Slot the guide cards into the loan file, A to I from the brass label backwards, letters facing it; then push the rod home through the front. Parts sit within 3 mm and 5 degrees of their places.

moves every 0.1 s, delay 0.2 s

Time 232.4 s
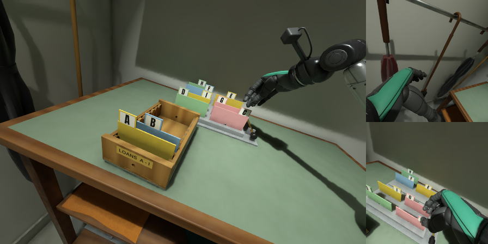C531 R563529357470595512515492599015t515532624i521562625m504562625r487562621l472564609e621535274 L410489221524563574595499470096t515512623i521394624m504394625r487393622l472396602e414528128 E467509

R499519500
R500512500
hold
hold
Rt500503500i500497500m500497500r500498500l500496500
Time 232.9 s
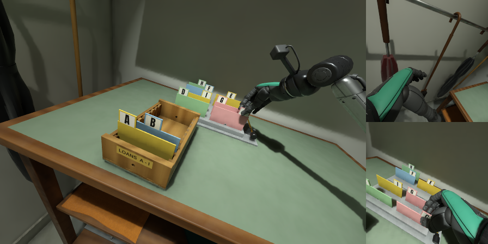C531 R563538357471595512516492598015t515532624i521562625m504562625r487562621l472564609e623537271 L410489221524563574595499470096t515512623i521394624m504394625r487393622l472396602e414528128 E467509

Rt500505500i500495500m500495500r500495500l500494500
Rt500505500m500495500l500494500
Rt500505500i500495500m500494500r500495500l500494500
Rt500504500i500495500m500494500r500495500l500494500
Rt500504500i500495500m500494500r500495500
Rt500505500i500495500r500495500
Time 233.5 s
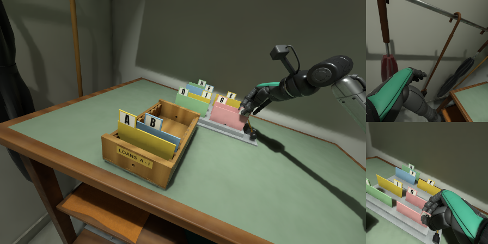C531 R563538357471595512516492598005t515537624i521557625m504556626r487557621l472557610e623537271 L410489221524563574595499470096t515512623i521394624m504394625r487393622l472396602e414528128 E467509

Rt500503499i500498499m500499499r500494500l501496500
Rt501508497i499497498m500499498
hold
Rt500510497i499495499m500497499l500498499
hold
